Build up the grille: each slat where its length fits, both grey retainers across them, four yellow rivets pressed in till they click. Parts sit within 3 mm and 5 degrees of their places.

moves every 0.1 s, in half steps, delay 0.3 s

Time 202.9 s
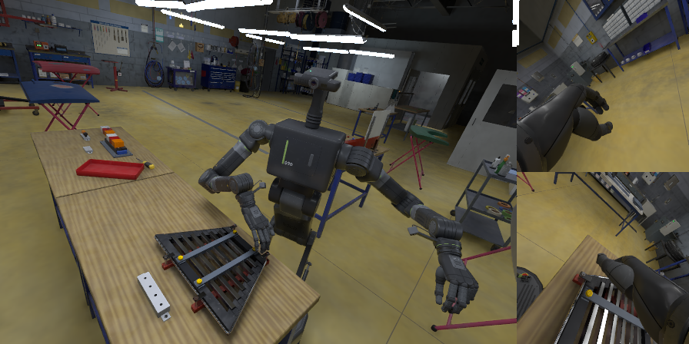C525 R526653426502600498569497428000t551584587i516589628m504579622r485588619l460590603e468638501 L658633360492593463519537591023t516472625i524435626m506435625r490460566l478461560e689617472

Rt494496497i500498499m500499494
R498500498500500498500t497498498i500496499m500500495l500500497
R496500500496500496500i500496499
R494500503491500491500t499498500l500500499
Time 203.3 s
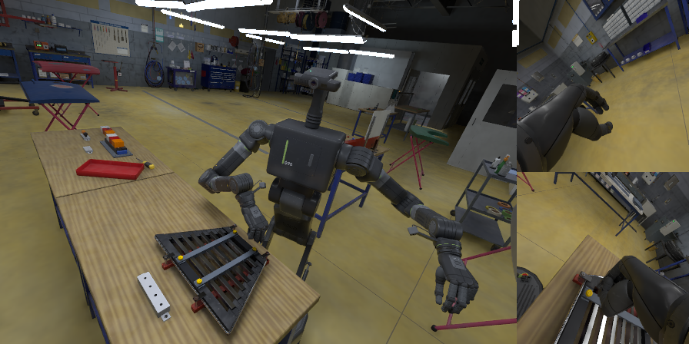C525 R526653426502600498569497428000t523547581i517552626m506543579r490540567l478539562e468638501 L658633360492593463519537591023t516472625i524435626m506435625r490460566l478461560e689617472

R494502505484500485500
R492506505480500482500i500499500
R493518507480500482500
R492526505482500484500
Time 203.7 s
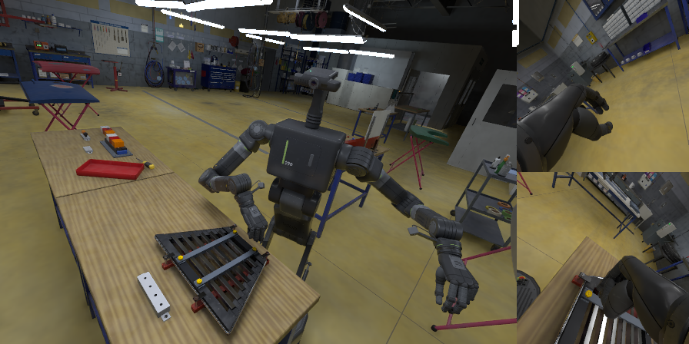C525 R526653426506600494569492428000t521545580i517548625m506543574r490540567l478539560e468639504 L658634360492593463519537591023t516472625i524435626m506435625r490460566l478461560e689617472

R496528502
R498526500
R498522498
R498520498
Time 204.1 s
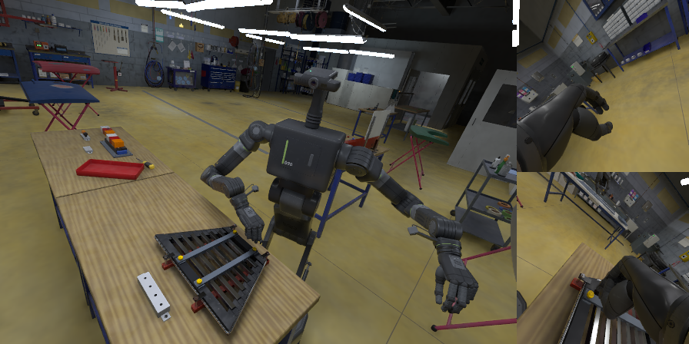C525 R525656427517597482567475430000t521544580i517547624m506543574r490540567l478539560e468641516 L658633360492593463519537591023t516472625i524435626m506435625r490460566l478461560e689617472

R498520498
R498518500500500498500
R498518500
R496518500
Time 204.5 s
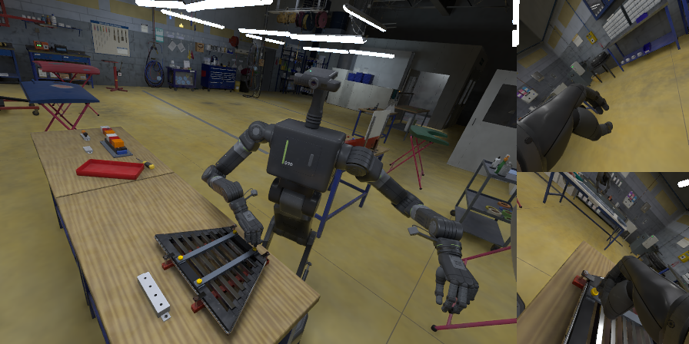C525 R526661427517597482567475430000t521544580i517547624m506543574r490540567l478539560e469641518 L659634360492593463519537591023t516472625i524435626m506435625r490460566l478461560e689617472

R496524500
R496528500i500502501
R496528500
hold
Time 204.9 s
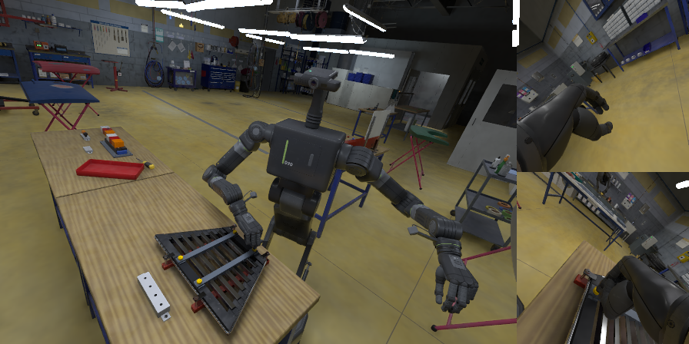C525 R526663427519596480566473430000t521544580i517546624m506543574r490540567l478539560e469642520 L659633360492593463519538591023t516472625i524435626m506435625r490460566l478461560e689617472

Ri499503501
hold
Ri499504501
R496526500
R496520500
R496512500i499505502
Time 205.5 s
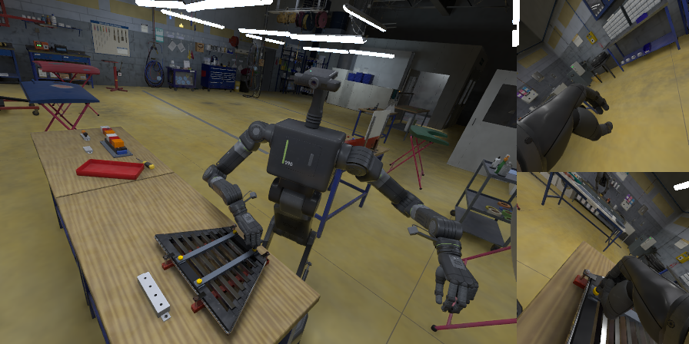C525 R526663426520596480566472431000t521544580i518546624m506543574r490540567l478539560e469642520 L659633360492593463519537591023t516472625i524435626m506435625r490460566l478461560e689617471

R496502500
R496494500i499505502
R496486500500500502500i499505501
R496478496i500502501
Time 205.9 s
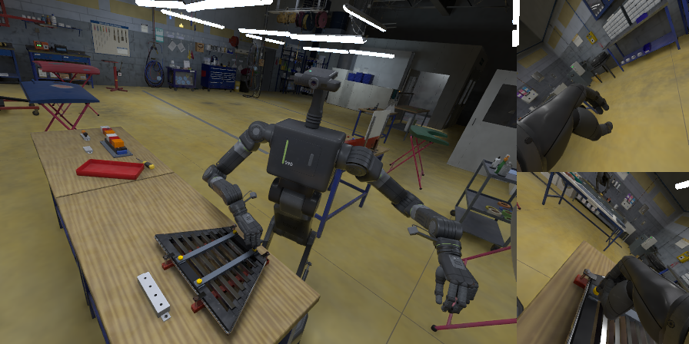C525 R526663427519596481566473430000t521544580i517546624m506543574r490540567l478539560e469642520 L659633360492593463519537591023t516472625i524435626m506435625r490460566l478461560e689617471

R491470493498502500500i500499500
R476470478498508496500i501496499
R454476458495514494500i500497499
R434486440493522495500
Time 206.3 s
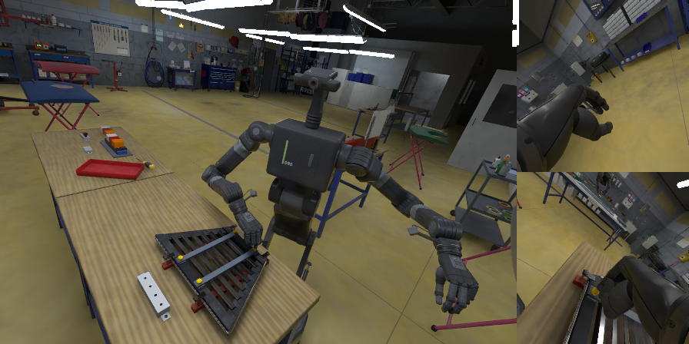C525 R525660426518597481567474430000t521544580i517551625m506543574r490540567l478539560e468641518 L658633360492593463519537591023t516472625i524435626m506435625r490460566l478461560e689617472

R420494428491526493500
R416498420493528495500e506504475
R415500418496528496500
R415500418498530500500
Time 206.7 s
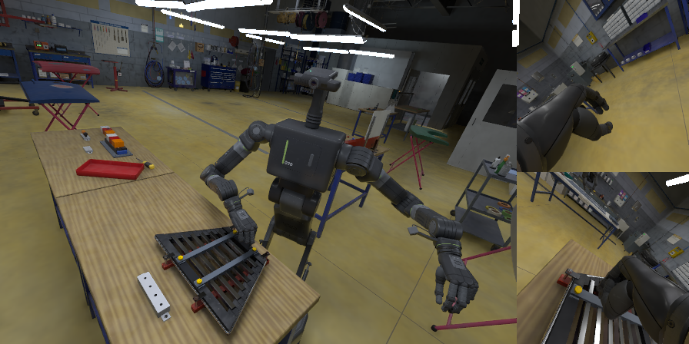C525 R518656419519595477560470425000t521544580i517547624m506543574r490540567l478539560e467640516 L659633360492593463519537591023t516472625i524435626m506435625r490460566l478461560e689617472

R415498418502530502500
R420500422504528504500
R424500427506526503500
R433504436509522505500
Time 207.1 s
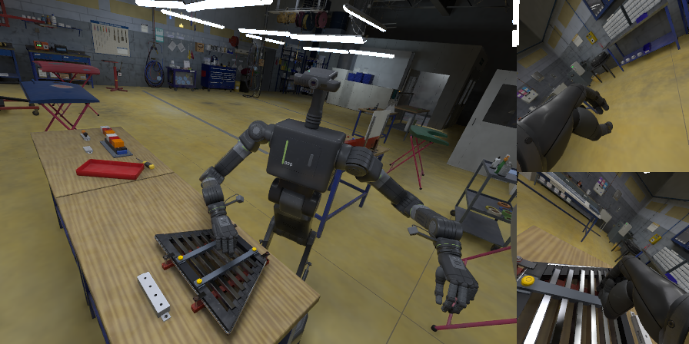C525 R501656403516594470543466416000t521544580i517547624m506543574r490540567l478539560e468640510 L658633360492593463519537591023t516472625i524435626m506435625r490460566l478461560e689617472

R447506449508518503500
R462510464506514503500
R478516482
R491518495
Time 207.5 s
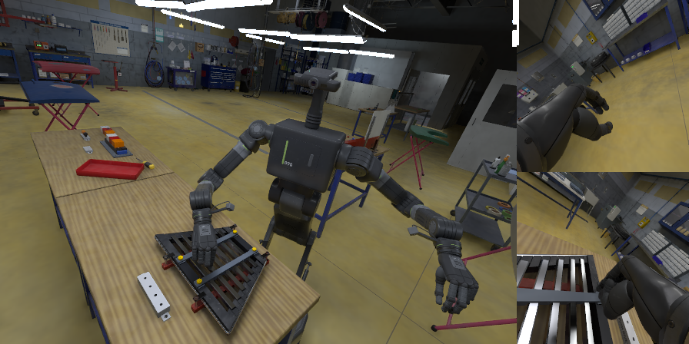C525 R486656389509596473529471409000t521544580i517547624m506543574r490540567l478539560e468637498 L658633360492593463519537591023t516472625i524435626m506435625r490460566l478461560e689617472

R498520500
R500518500
R500518500
R498518500
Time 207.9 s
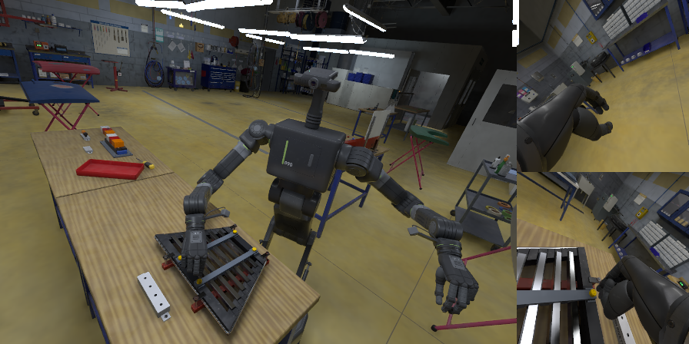C525 R481659384506597475523474406000t521544580i517547624m506543574r490540567l478539560e469636494 L658634360492593464519537591023t516472625i524435626m506435625r490460566l478461560e689617472

R498518500
R496522502
R496528502
R496530502
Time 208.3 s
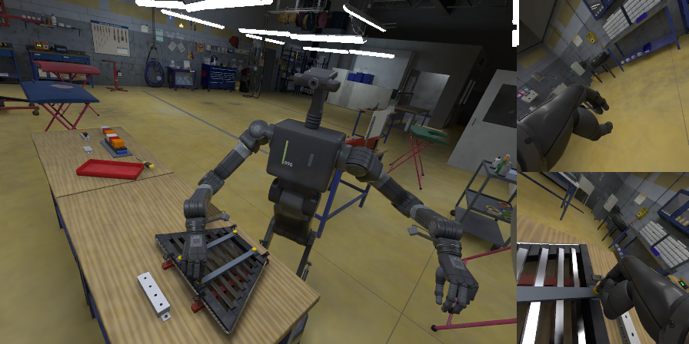C525 R482662384506597475524474406000t521544580i517546624m506543574r490540567l478539560e470637494 L658633360492593463519537591023t516472625i524435626m506435625r490460566l478461560e689617472

R496530502
hold
Ri499503501
hold
